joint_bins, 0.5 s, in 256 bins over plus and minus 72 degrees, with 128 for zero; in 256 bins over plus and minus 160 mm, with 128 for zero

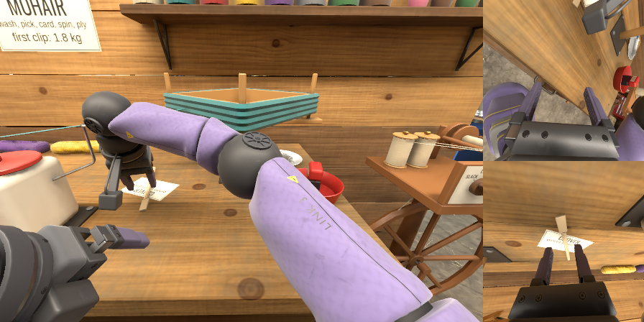R joints 119 24 -93 56 -101 90 -120, 553 -177 54, 37 -21 -91, 50 87 0, 34. L joints 91 15 -51 121 69 -95 92, 353 -71 73, 38 -56 -74, -15 -82 54, 68. Torso joints 198. Head -46 24. Camera 146 -67 271, 63 -65 -41, -72 -70 0

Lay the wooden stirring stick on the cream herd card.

138 135 131 147 132 140 137 255 128 128 128 128 128 128 128 255 128 128 128
